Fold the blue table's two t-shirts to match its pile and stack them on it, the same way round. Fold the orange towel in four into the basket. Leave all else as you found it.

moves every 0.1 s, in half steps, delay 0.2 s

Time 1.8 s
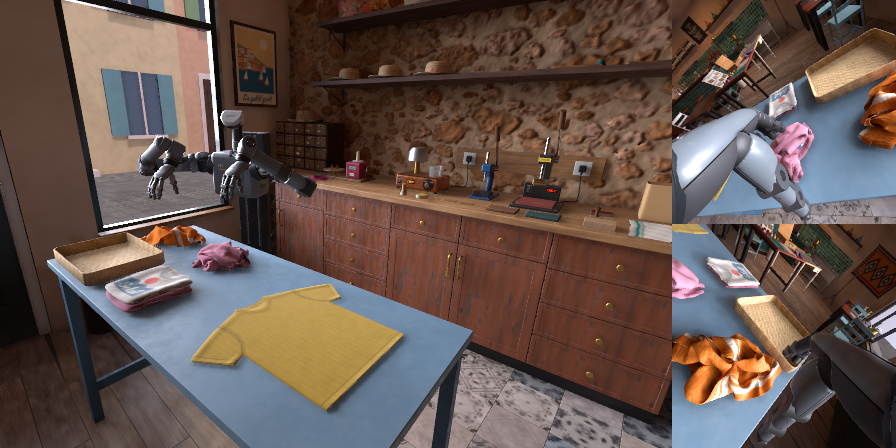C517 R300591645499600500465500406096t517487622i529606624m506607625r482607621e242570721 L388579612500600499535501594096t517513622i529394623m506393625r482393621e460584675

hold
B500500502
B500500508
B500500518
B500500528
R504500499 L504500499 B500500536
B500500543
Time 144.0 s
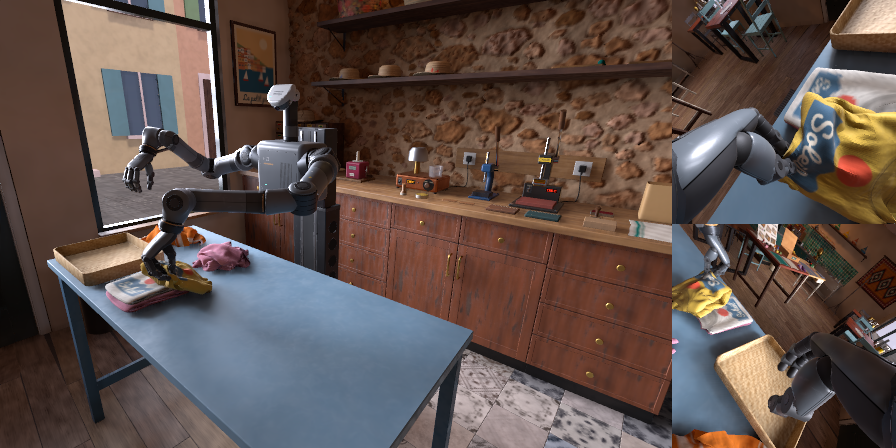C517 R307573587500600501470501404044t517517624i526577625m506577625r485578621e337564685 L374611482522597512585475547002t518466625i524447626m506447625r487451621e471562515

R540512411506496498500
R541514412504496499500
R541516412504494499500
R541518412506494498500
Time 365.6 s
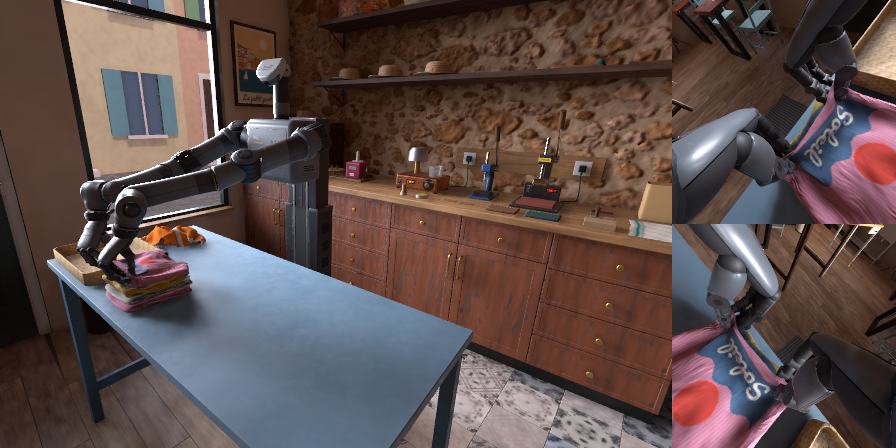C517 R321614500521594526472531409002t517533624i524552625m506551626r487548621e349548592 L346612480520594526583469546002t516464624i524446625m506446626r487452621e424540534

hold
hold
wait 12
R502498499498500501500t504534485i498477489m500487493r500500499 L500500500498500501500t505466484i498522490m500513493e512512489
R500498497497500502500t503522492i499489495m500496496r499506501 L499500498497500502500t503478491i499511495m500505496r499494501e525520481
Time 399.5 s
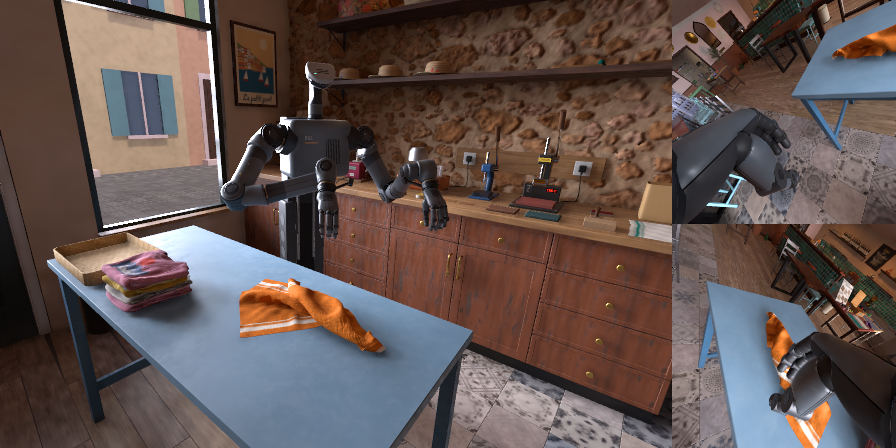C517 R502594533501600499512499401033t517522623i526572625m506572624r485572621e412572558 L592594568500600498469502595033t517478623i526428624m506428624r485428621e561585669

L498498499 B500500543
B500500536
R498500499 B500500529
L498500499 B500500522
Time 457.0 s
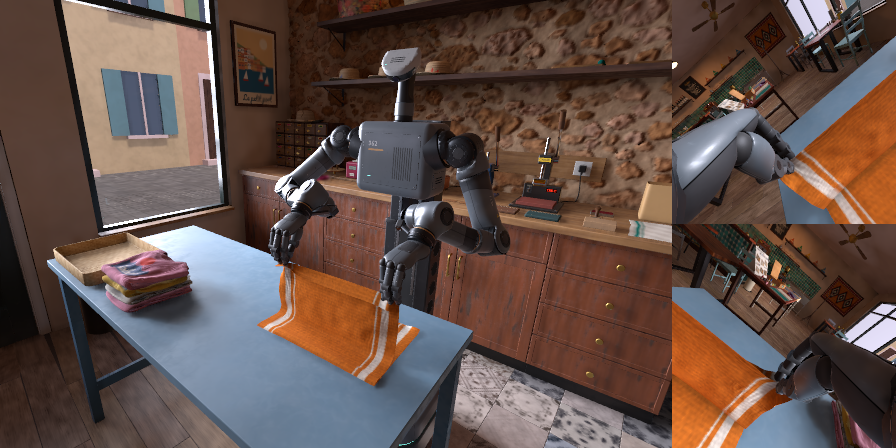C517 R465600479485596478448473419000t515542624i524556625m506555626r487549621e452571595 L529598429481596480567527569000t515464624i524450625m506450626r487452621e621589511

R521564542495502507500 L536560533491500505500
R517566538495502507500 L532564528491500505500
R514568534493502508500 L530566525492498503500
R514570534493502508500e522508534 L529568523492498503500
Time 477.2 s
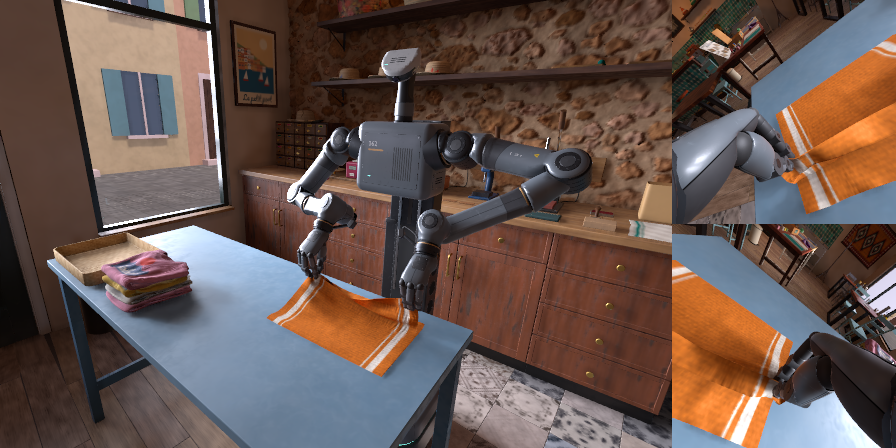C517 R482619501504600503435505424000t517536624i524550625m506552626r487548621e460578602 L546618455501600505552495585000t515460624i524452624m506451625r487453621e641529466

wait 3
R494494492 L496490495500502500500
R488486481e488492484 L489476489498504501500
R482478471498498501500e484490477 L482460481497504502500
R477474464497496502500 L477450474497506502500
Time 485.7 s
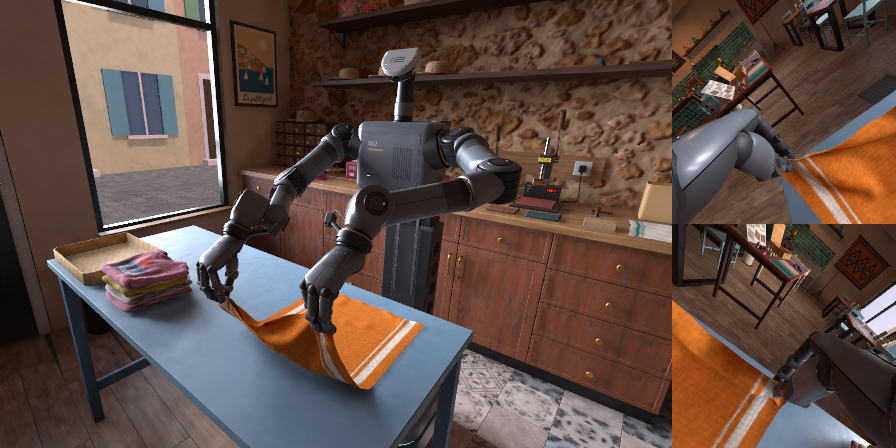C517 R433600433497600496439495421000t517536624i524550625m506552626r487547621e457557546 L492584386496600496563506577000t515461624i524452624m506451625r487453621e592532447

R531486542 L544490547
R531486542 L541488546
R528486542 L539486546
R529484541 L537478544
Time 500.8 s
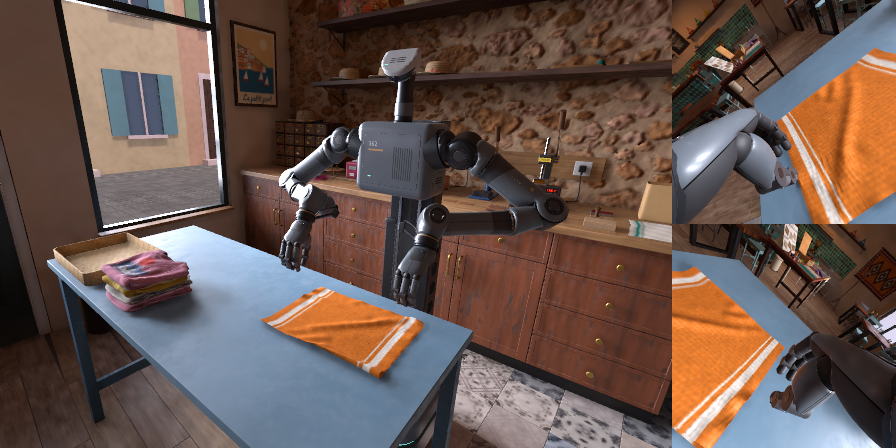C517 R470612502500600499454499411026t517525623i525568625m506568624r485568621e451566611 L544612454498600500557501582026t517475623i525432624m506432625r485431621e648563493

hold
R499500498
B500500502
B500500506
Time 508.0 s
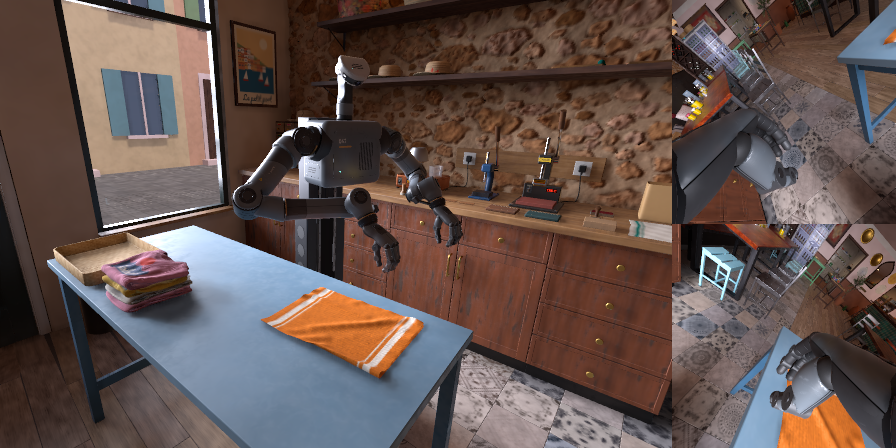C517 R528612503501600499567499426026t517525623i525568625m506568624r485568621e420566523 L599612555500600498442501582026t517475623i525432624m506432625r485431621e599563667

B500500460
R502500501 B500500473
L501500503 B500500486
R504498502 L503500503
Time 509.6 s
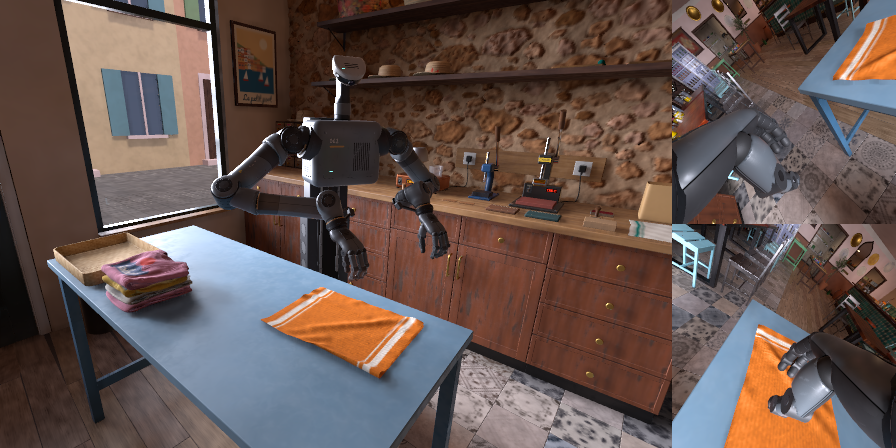C517 R509613488501600499563499422040t517519623i526575625m506575624r485575621e406559531 L576612532499600499449501586040t517481623i526425624m506425625r485425621e599578635

R474508434500486500500 L420504443502492501500
R474512434500486500500 L421506441501492503500
R474512434498486499500 L421508441499490502500
R472514435498486499500 L421508441500490500500
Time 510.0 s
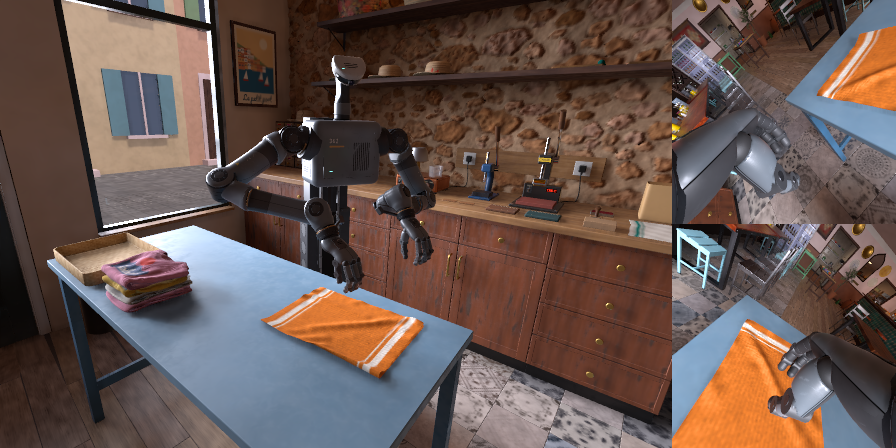C517 R503615471501600499572499431040t517519623i526575625m506575624r485575621e405553527 L556613518499600500442500582040t517481623i526425624m506425625r485425621e588587614

R473514438500488500500 L424510440500490500500e442508418
R473516438500490500500 L424512440499490502500e442500422
R473518438500490500500 L424516438501490503500e437494429
R472524440500490500500 L426520439501490503500e433490433
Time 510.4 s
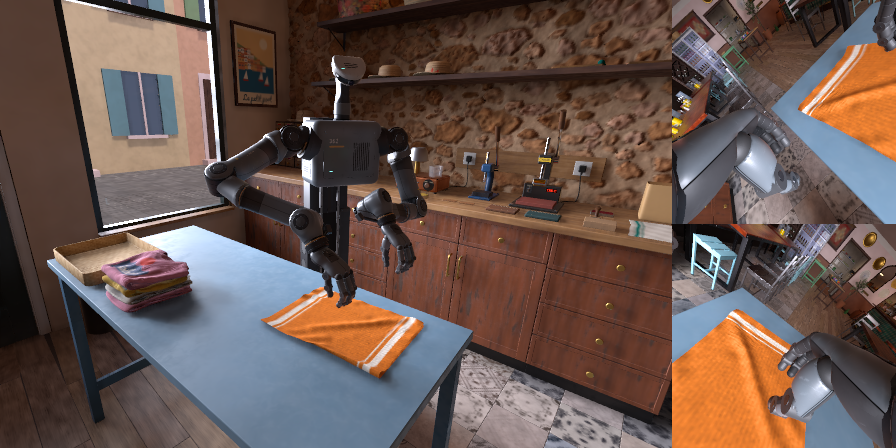C517 R498618459501600499578499437040t517519623i526575625m506575624r485575621e407548522 L541615506499600500437500577040t517481623i526425624m506425625r485425621e575590596

R472530444500488500500 L427526442499490502500e435486439
R475540452498490499500 L432540446499490502500e442480444
R482548461498492499500 L443550451499492502500e460472443
R488548477 L464552467499494502500e485474454
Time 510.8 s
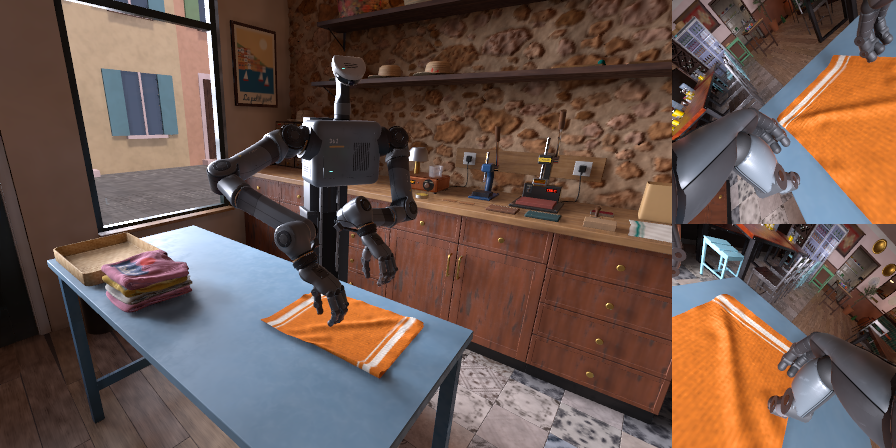C517 R491626445502600499583498445040t517519623i526575625m506575624r485575621e412547518 L523622492498600501430498572040t517481623i526425624m506425625r485425621e560586582

R494536489 L485546485e504482471
R499518497 L497528497e507492488
hold
hold
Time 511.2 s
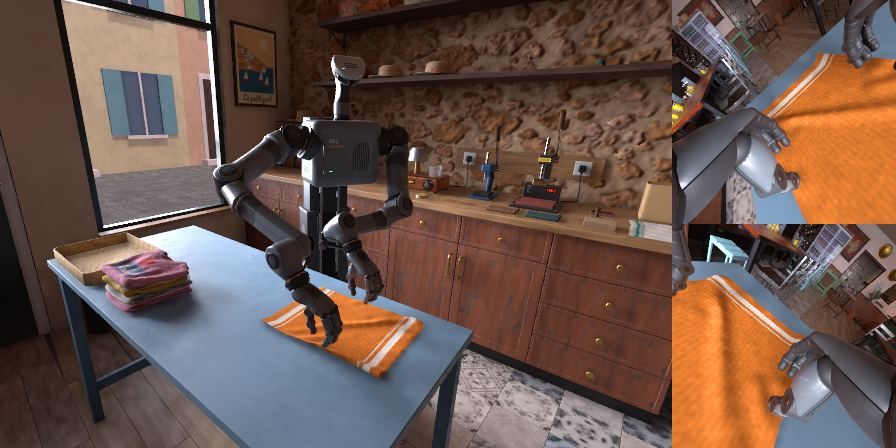C517 R489634441502600499584498446040t517519623i526575625m506575624r485575621e416551516 L517631487498600501428498570040t517481623i526425624m506425625r485425621e559582575

hold
hold
hold
hold
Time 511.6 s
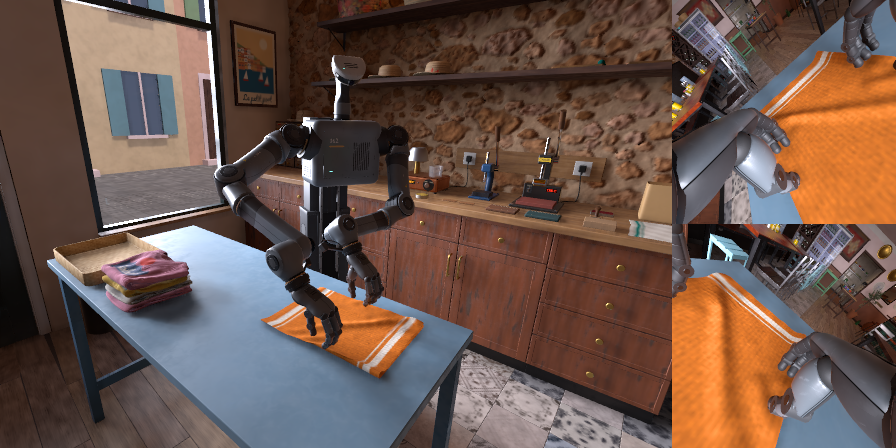C517 R489634441501600499584498446040t517519623i526575625m506575624r485575621e416551516 L517631487497600500428498570040t517481623i526425624m506425625r485425621e559582575

R499498502
hold
hold
hold
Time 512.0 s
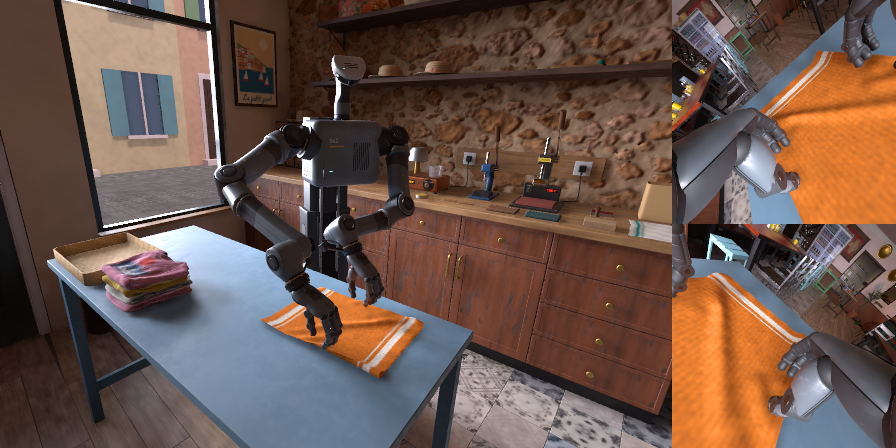C517 R489633441501600499584498446040t517519623i526575625m506575624r485575621e415551517 L517631487497600500428498570040t517481623i526425624m506425625r485425621e559582575

R500504500501500503500 L503504497501498498500
R500508500 L508508492503498497500e504492486
R500512500501500503500 L508512492e507488484
R500512500 L507516494501498498500e507490488
R501512503501500503500 L503516497e505492489
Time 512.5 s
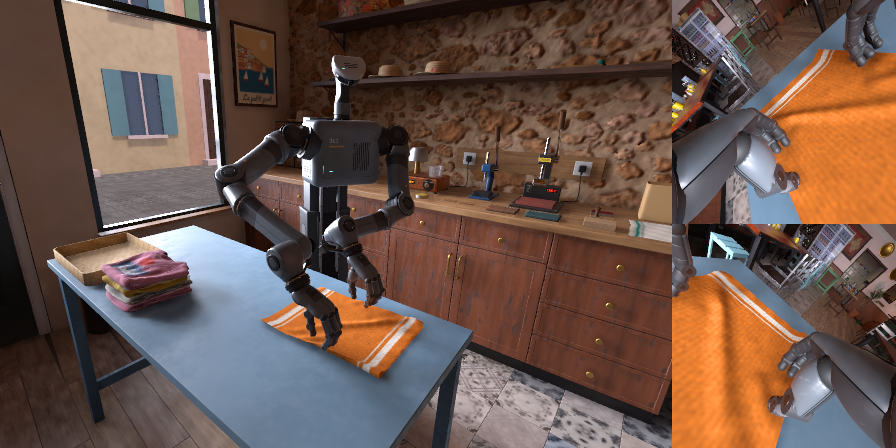C517 R489635441500600500584500446040t517519623i526575625m506575624r485575621e416551516 L518632486498600501428498569040t517481623i526425624m506425625r485425621e559581573

R499510502503500503500 L500516500e505494493
R500506500 L500510500e503496497
Rm500500501
hold
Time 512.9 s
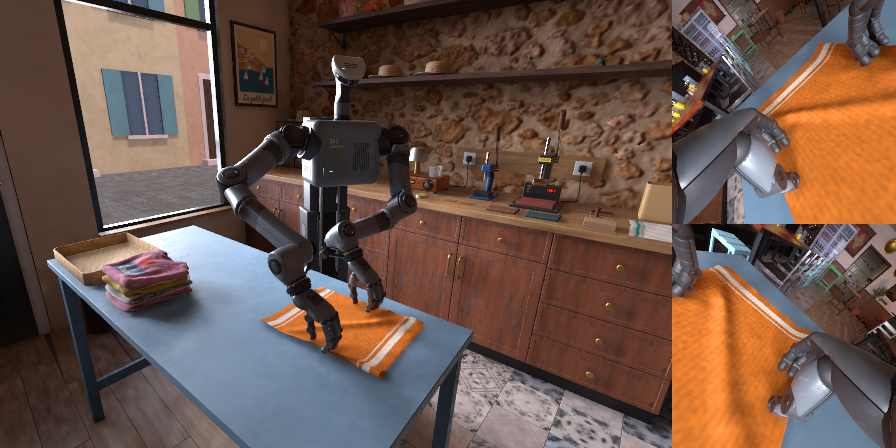C517 R489637441498600501584502446040t517519623i526575625m506575624r485575621e418552516 L519635485499600501427499568039t517481623i526425624m506425624r485425621e560579571

Li500499501
Rm500500501
Lm500499501
R497506501
R497508501r500500501
hold
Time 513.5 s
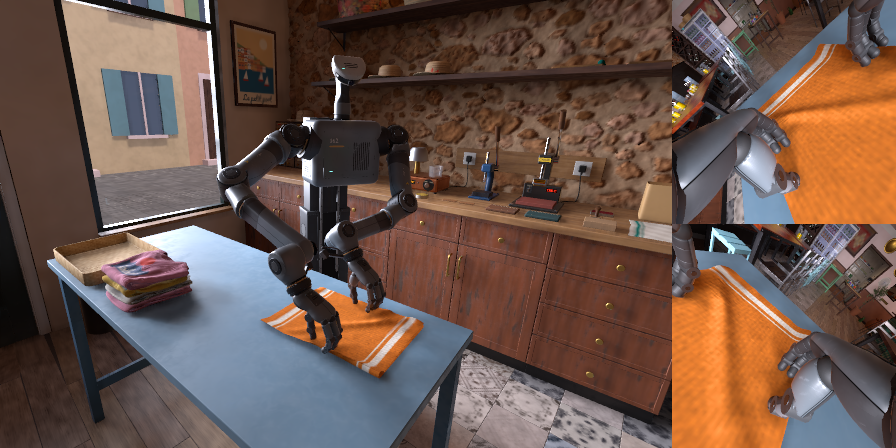C517 R489637442498600501584502446040t517519623i526575625m506575625r485575621e418552516 L519635485499600501427499568039t517481623i526426625m506425624r485425621e561579571

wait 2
Rr500500499
hold
Rt500502500i500497500m500497500r500496499 Lt500497500i500503500m500502500r500503500
Rt500505500i500495500m500495500r500495500 Lt500495500i499506500m500505500r500505500
Rm500495500 Lr500505500
Rt500504500i500495500m500495500r500496500 Lt500496500i499506500m500505500r500505500
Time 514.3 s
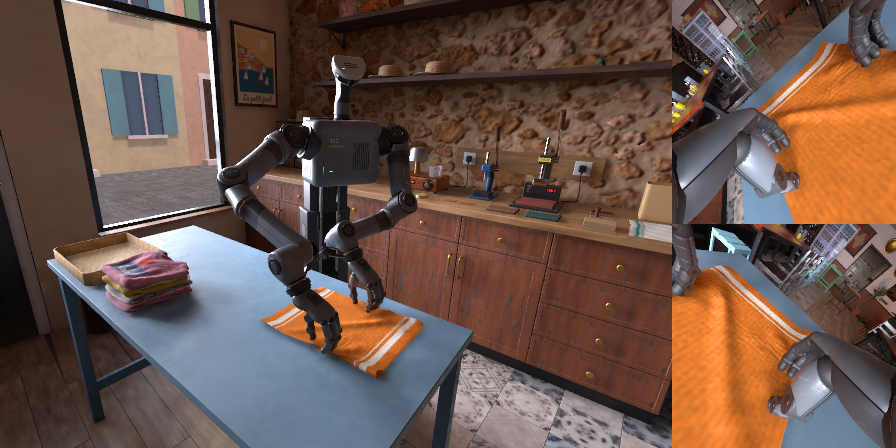C517 R489637442498600500584502446038t517519623i526574625m506573625r485573621e418552516 L519635485499600501427499568038t517480623i526426625m506426624r485426621e561579571

Rt500503500i500495500m500495500r500496500 Lt500496500i499506500m500505500r500505500
Rt500503500i500495500m500495500r500496500 Lt500496500i499506500m500505500r500505500
Rt500504500i500495500m500495500r500496500 Lt500496500i499507499m500505500r500505500
Rt500504500i500495500m500495500r500496500 Lt500496500i499507499m500505500r500505500
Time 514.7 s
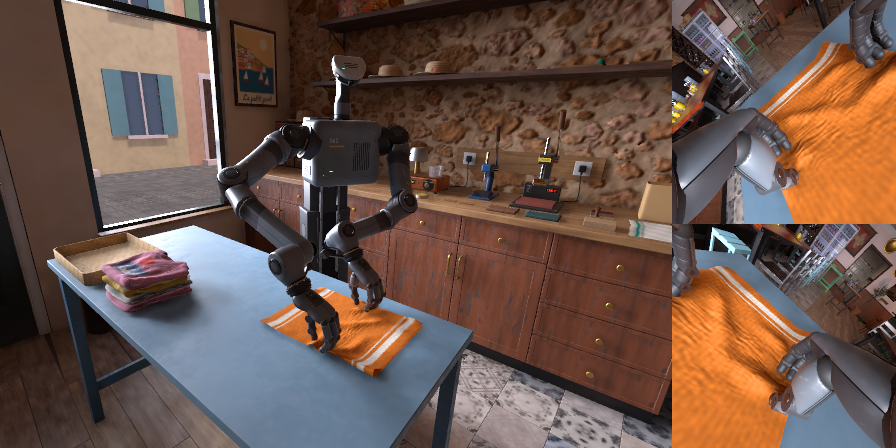C517 R489637442498600501584502446027t517524623i525567625m506567624r486567621e418552516 L519635485499600500427499568025t517475624i525433625m506433624r486433621e561579571

Rt500504500i499495500m500495500r500496500 Lt500496500i499506500m500505500r500505500
Rt500505500i499494500m500495500r500496500 Lt500496500i500505500m500505500r500505500
Rt500505500i499493500m500495500r500496500 Lt500495500i500505500m500505500r500505500
Rt500506500i499492499m500495500r500495500 Lt500495500i499506500m500505500r500505500
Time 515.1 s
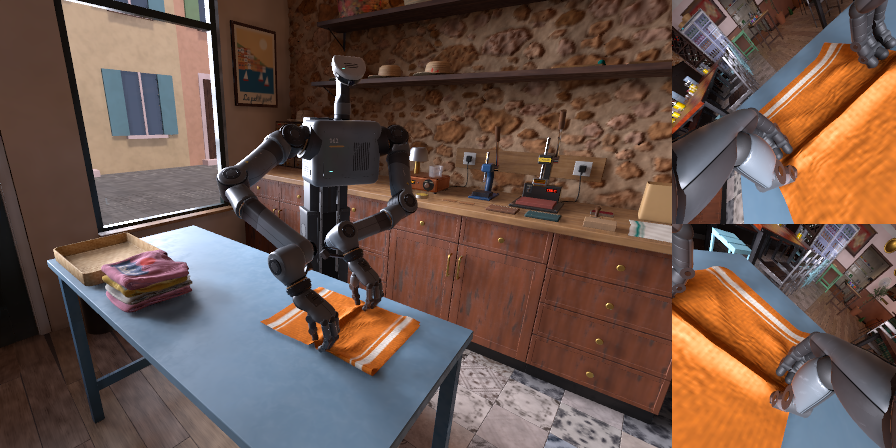C517 R489637442498600501584502446021t517526624i525564625m506562625r486563621e418552516 L519635485499600501427499568016t517471624i525439625m506438624r486439621e561579571

Rt500507500i499491499m500495500r500495500 Lt500495500i499506500m500505500r500506500
Rt500507500i499491499m500494500r500495500 Lt500494500i499507499m500505500r501506500
Rt500508499i499492499m500494500r500495500 Lt500494500i499508499m500505500r501506500
Rt500503499i499492499m500493499r500495500 Lt500494500i499508499m500505500r501506500
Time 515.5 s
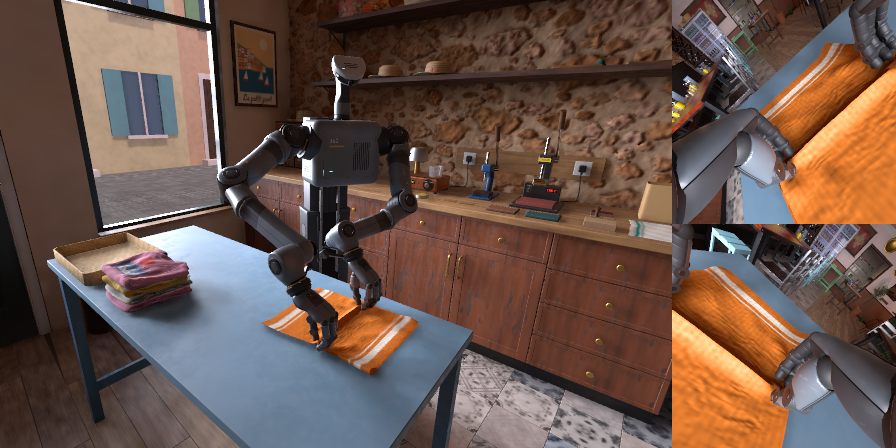C517 R489637442498600501584502446010t517530625i524557626m506556625r487557621e418552516 L519635485499600501427499568004t517465624i524445626m506444625r487446621e561579571

Rt500510497i500495498m500496498r501493500 Lt500494500m500505500
Rt502522492i499489495m500494496r501494500 Lt500493500m500506500
Rt504533486i499483492m500491495 Lt501490497i500505498m500503499
Rt505534484i498481491m500490495 Lt503477491i499511495m500507496
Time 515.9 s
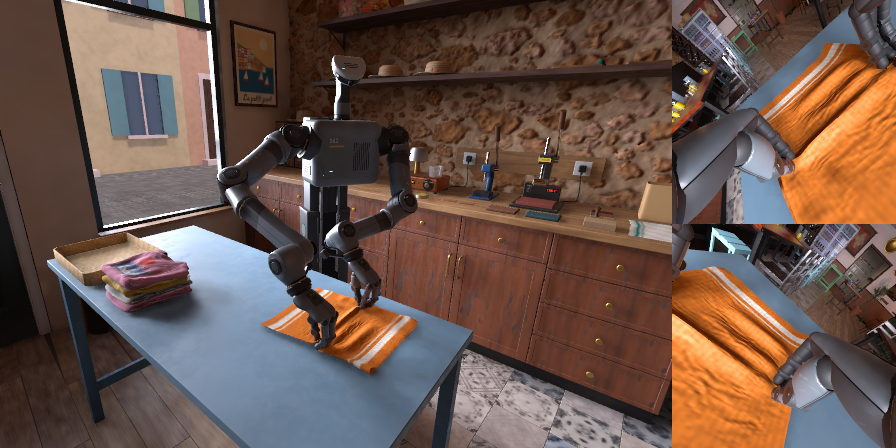C517 R489637442498600501584502446000t517536623i524550624m506552624r487550621e418552516 L519635485499600501427499568000t517462625i524452624m506449625r487452621e561579571

Rm500492496 Lt505464483i499518491m500510494
Lt507462481i498520490m500511495
Rt504532484i498481490m500491495 Lt507463481
Rm500490495 Lm500510495
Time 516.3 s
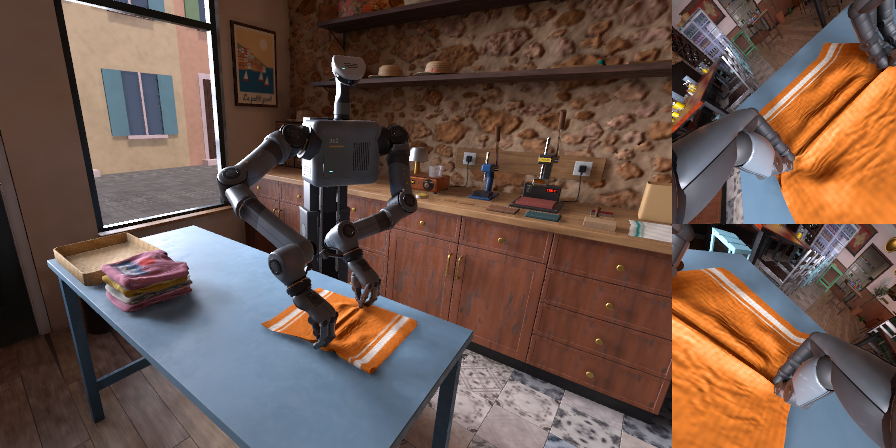C517 R489637442498600501584502446000t517539623i524550624m506551624r487548621e418552516 L519635485499600501427498568000t515458624i523453624m506452624r487452621e560579571

Ri498480490
hold
hold
hold
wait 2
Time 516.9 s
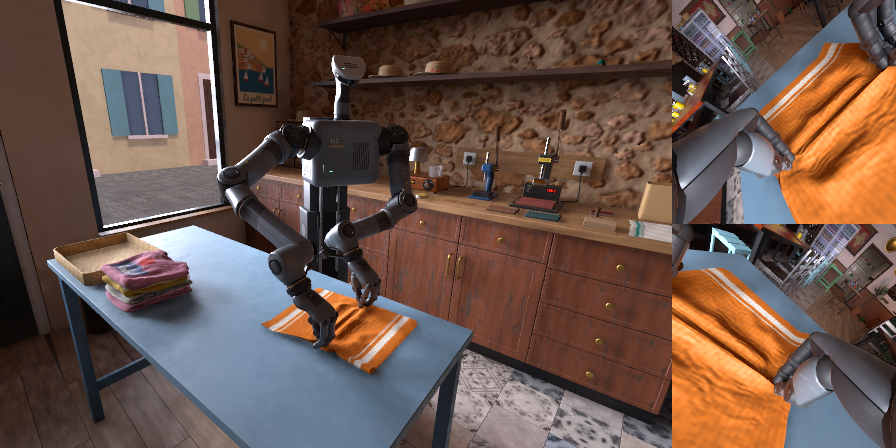C517 R489637442498600501584502446000t517540623i524550625m506551624r487548621e418552516 L519635485499600501427498568000t514457624i523453624m506452624r487452621e560579571

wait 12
R498496499 L502496501
R498486499 L502486501
R499480497498500499500t505532484 L502480501
R500476500 L499478502
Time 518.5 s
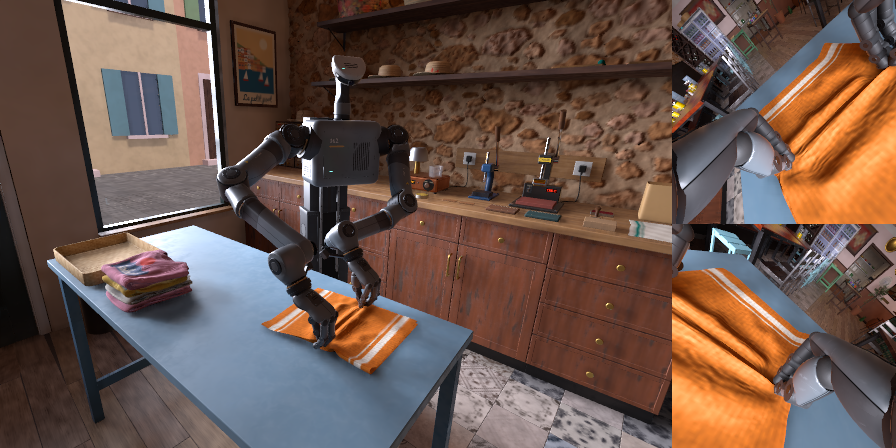C517 R489636442498600501584502446000t516540623i524549624m506551624r487548621e417551516 L519634485499600501427498568000t514457624i523453624m506452624r487452621e561579571

R499474502 L499478502
R500476500 L500480500
R501486498 L501488498t502500500i500496501m500497500r500496500
R500496500
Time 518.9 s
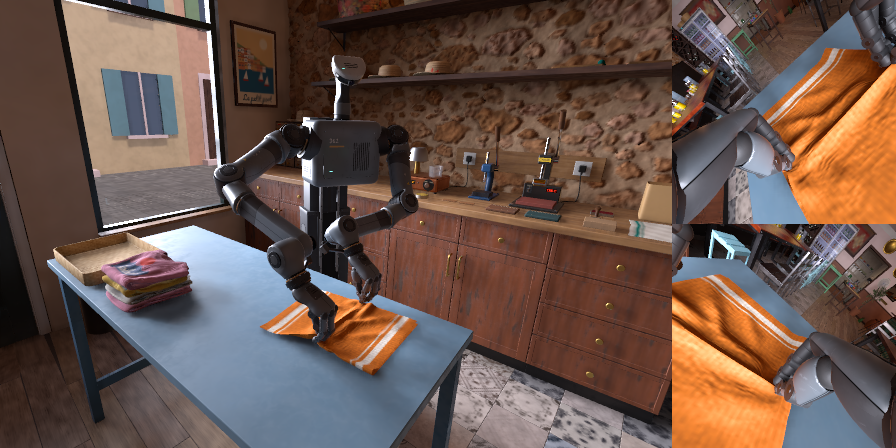C517 R489630442498600500584501446000t516540623i524549624m506551624r487548621e415549516 L519629485499600501427498568000t514457624i523453624m506452624r487452621e562579571

L500500500t502500500
Lt502494498i500503499m500501500
Lt502491497i500505498m500502499
Lt502494498i500503498m500501499
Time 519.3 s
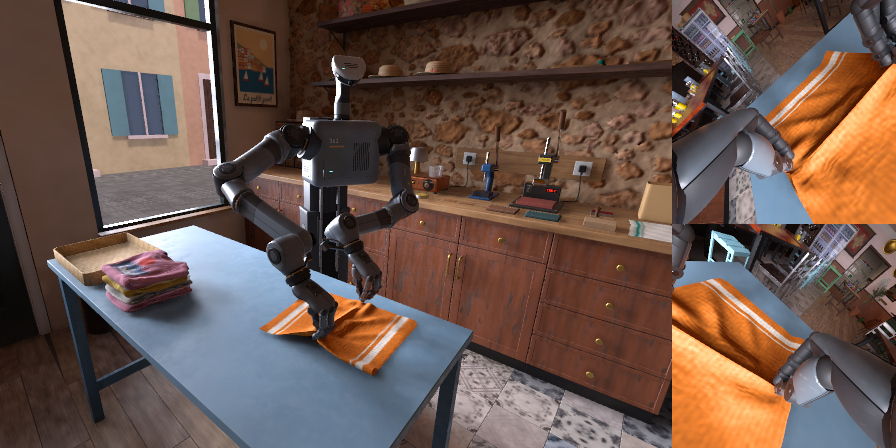C517 R489630442498600500584502446000t516540623i524549624m506551624r487548621e415549516 L519629485499600501427498568000t516458624i524449625m506449624r487448621e562579571

Lt501498499i500501499m500500499
Lm500501500
Lt501497499m500501500
Lt501496498
Lt501496499
hold
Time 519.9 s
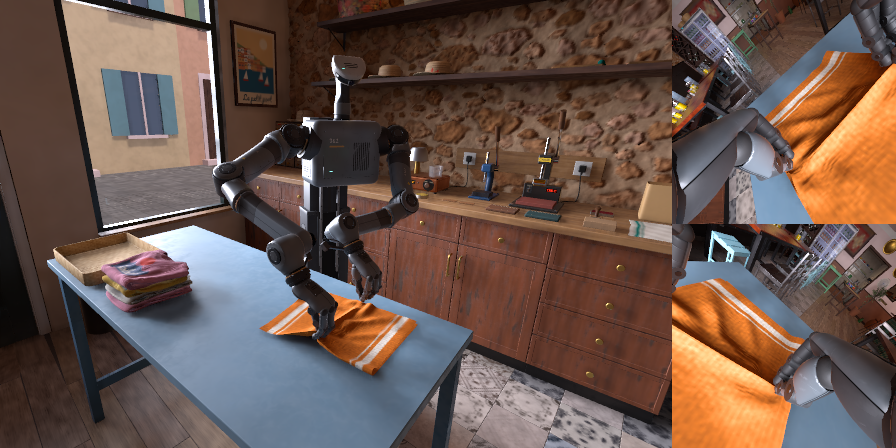C517 R489630442498600500584502446000t516540623i524549624m506551624r487548621e415549516 L519629485499600501427498568000t516458624i524448625m506449624r487448621e562579571

Lt501498499i500499500m500499500r500498500
L498500499t500510501i501489502m500488502r499488501
L496502498t500523501i502479502m500477502r498477501
L494502499500498500500t500529500i502478500m500475500r498475500
L492502499i502484499m500485499r499485499
L493502497498498499500i501489499m500490499r499491499e497492488
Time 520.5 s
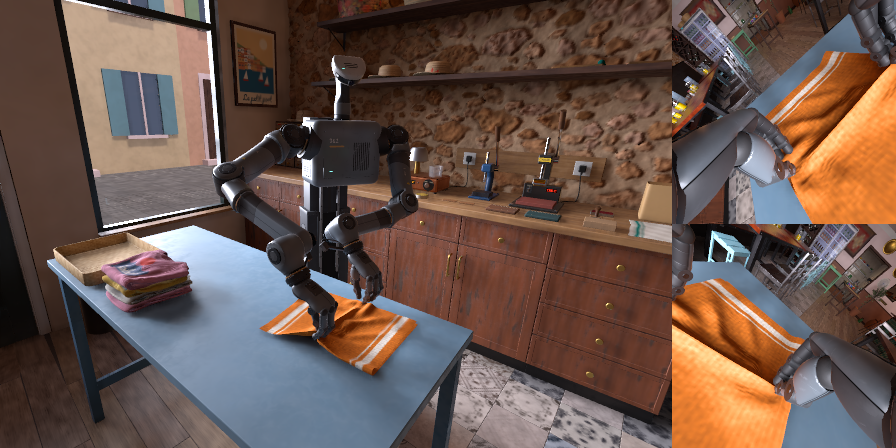C517 R489630442498600500584502446000t516540623i524549624m506551624r487548621e415549516 L518629485499600502427498568031t516477625i526430626m506429626r485428622e561579571

L493502497498498499500t501503499i501494499e502488486
L495500498501496498500t501501500e499490487
L494502499e497492488
L493502497498498499500e499490488
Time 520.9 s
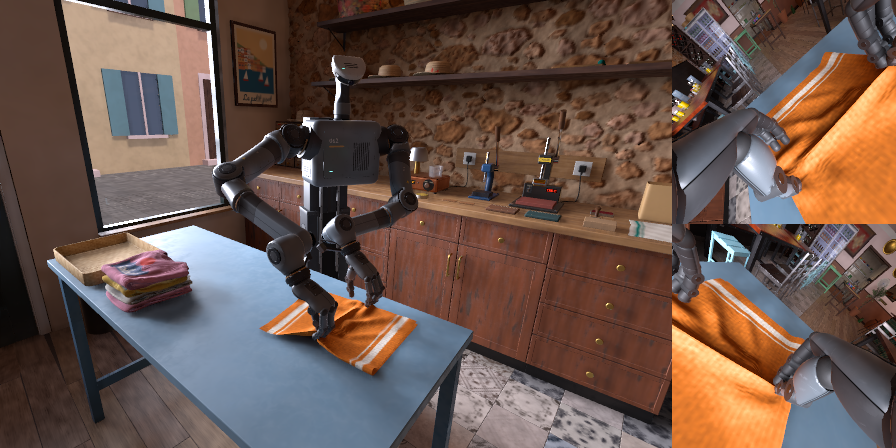C517 R489630442498600501584502446000t516540623i524549624m506551624r487548621e415549516 L517630484500600501425499566052t517488623i527419625m506419625r484419621e560577568

L495502498e500490489
L495500498e502490490
L498504499500498500500e502492490
L500508500e503492493
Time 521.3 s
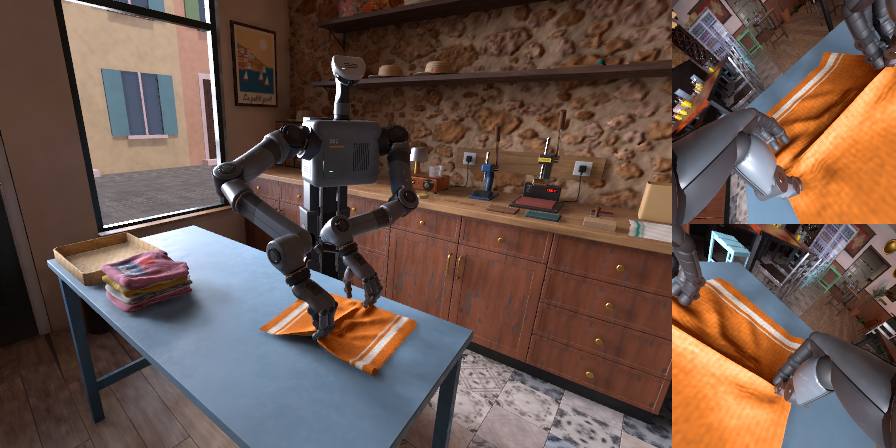C517 R489630442498600500584502446000t516540623i524549624m506551624r487548621e415549516 L515630484500600500425500566052t517488623i527419625m506419625r484419621e560575566

L500512500e503492493
L499514502e503492493
L499514502e504494495
L500512500e502494495
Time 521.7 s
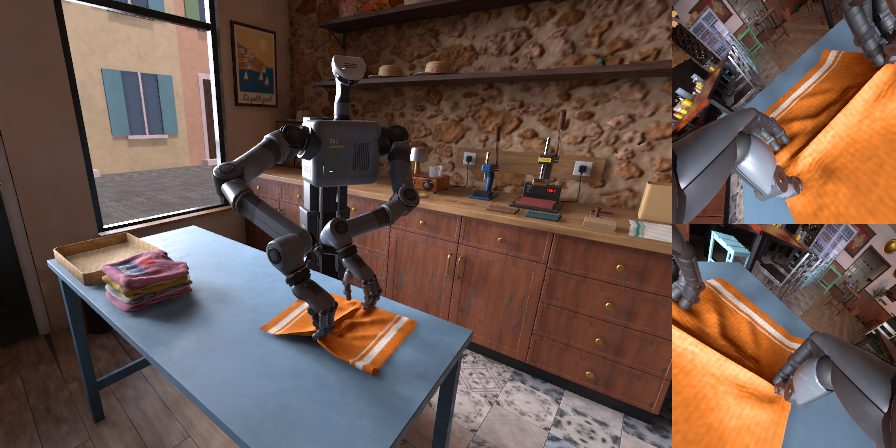C517 R489630442498600500584502446000t516540623i524549624m506551624r487548621e415549516 L515633484500600500424500565052t517488623i527419625m506419625r484419621e561573564

L500514500e503494493
Re500494496 L500514500e503492493
L502510501e502494495
hold
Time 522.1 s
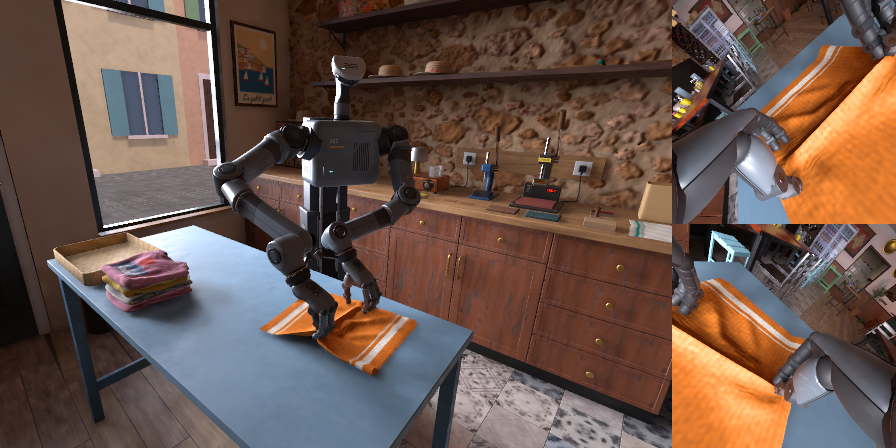C517 R489630442498600500584502446000t516540623i524549624m506551624r487548621e415548516 L515635484500600500424500565052t517488623i527419624m506419625r484419621e561571562

Lm500499500
Lt500499500
hold
Lt500494500i500505500m500504500r500505500
hold
Lr500505500
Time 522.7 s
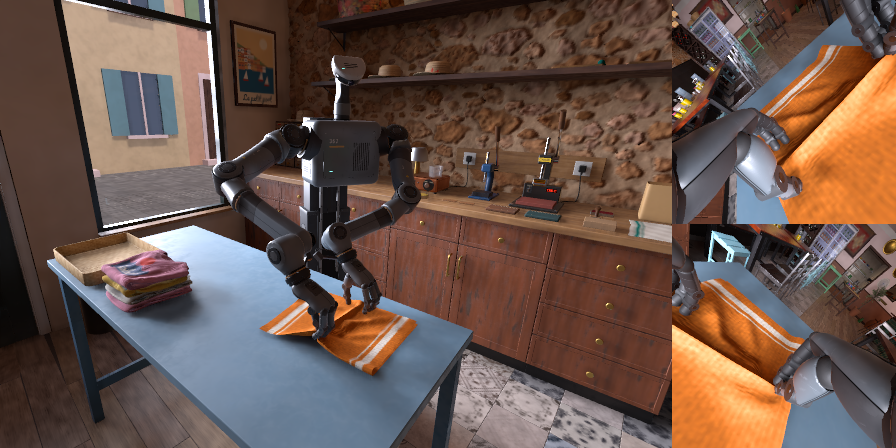C517 R489630442498600500584502446000t516540623i524549624m506551624r487548621e415548516 L515635484501600500424501565051t517487623i527420624m506420624r484420621e561571562

L499508502t500495500i500505500m500504500r500506500
Lm500504500r500506500
Lt500496500i500505500r501506500
Lt500496500i500504500m500504501r501506500
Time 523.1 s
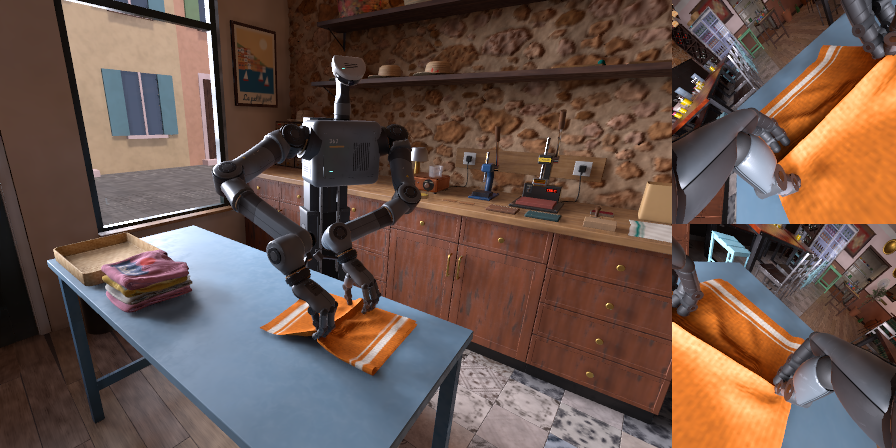C517 R489630442498600500584502446000t516540623i524549624m506551624r487548621e415548516 L515635484500600500424501565042t517483624i526424625m506425624r485428621e561571562

Lt500495500i500505500m500504501r501506500
Lm500504500r501506500
Lt500495500i500505500m500505500r501506500
Lt501494500i500505500m500505500r501506500
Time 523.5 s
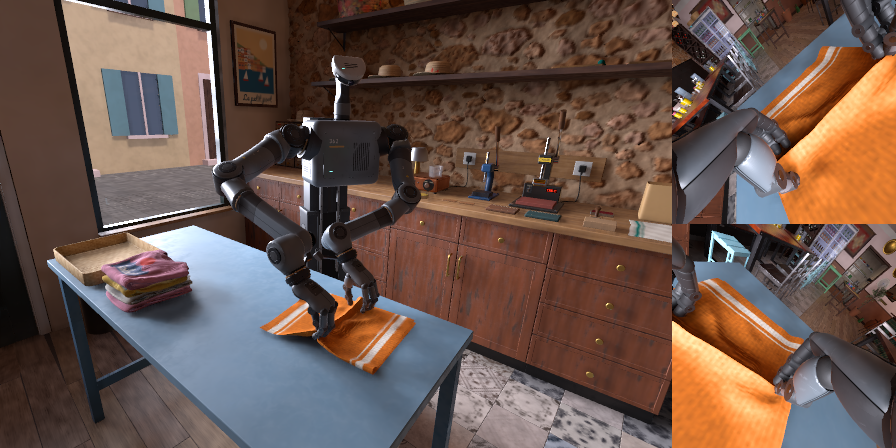C517 R489630442498600500584502446000t516540623i524549624m506551624r487548621e415548516 L515635484500600500424501565034t516480624i526429625m506429624r486436621e561571562

Lr501506499
Lt501494500i500505500m500505500r501506499
Lt500493500i500505500m500505500r501506500
Li500505500
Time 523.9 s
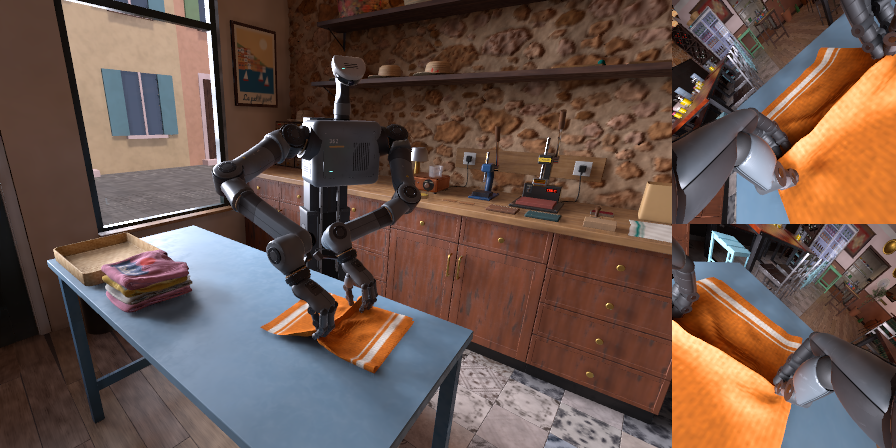C517 R489630442498600500584501446000t516540623i524549624m506551624r487548621e415548516 L515635484500600500424500565026t517476624i525433625m506434624r486442621e561571562

Lt500493499i499505500m500505500r500505500
Lt501492499i499506500m500505500r501506500
Lm500505500r501506500
L501508503t500494500i499506500m500505500
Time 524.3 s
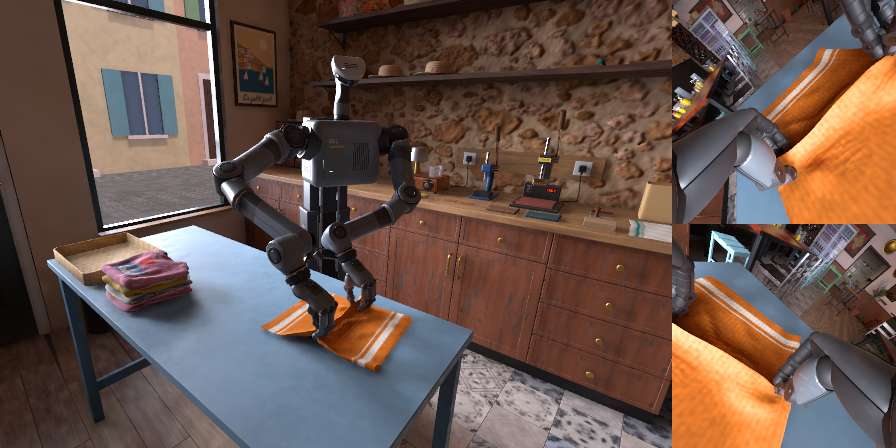C517 R489630442498600500584502446000t516540623i524549624m506551624r487548621e415548516 L515635484500600500424500565014t516470624i525438625m506440624r487449621e561571562

Lt500495500i499507500m500505500
Lt500494500i499507499m500505500
Lt500493500i500503499m500505500
Lt500493499m500505500
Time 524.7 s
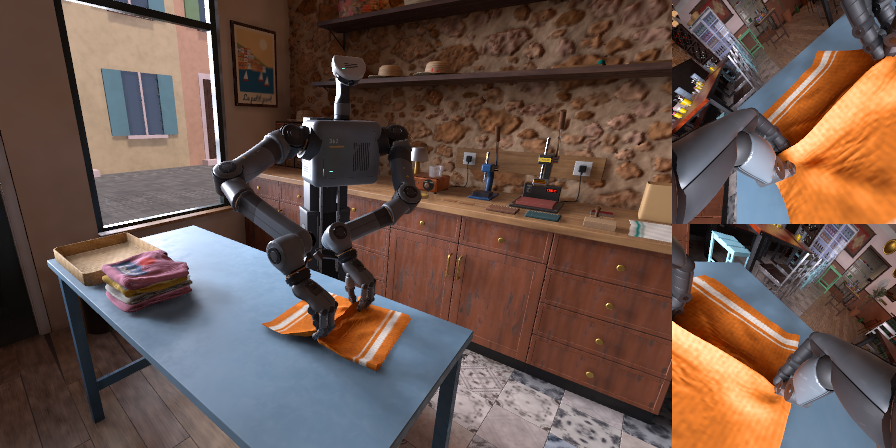C517 R489630442498600500584502446000t516540623i524549624m506551624r487548621e415548516 L515635484500600499424501565003t517465624i524444625m506446625r487452622e562571562

Lt500498499m500504500
Lt502485495i499509498m500505498
Lt503472489i499516494m500508496
Lt505462481i498521490m500510494
hold
